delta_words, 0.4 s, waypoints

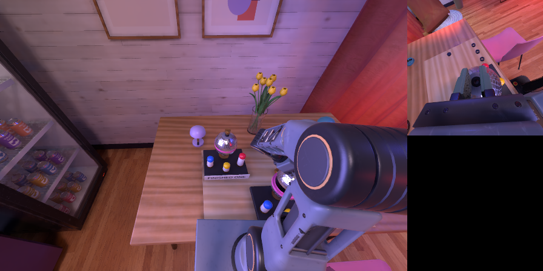R 362 484 288, 83 50 -26, -30 0 -95, 20. Base. Camera 776, 0 73 68, 100 0 0

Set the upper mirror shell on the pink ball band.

R down 10 tipaway 0 close 11 B500500500
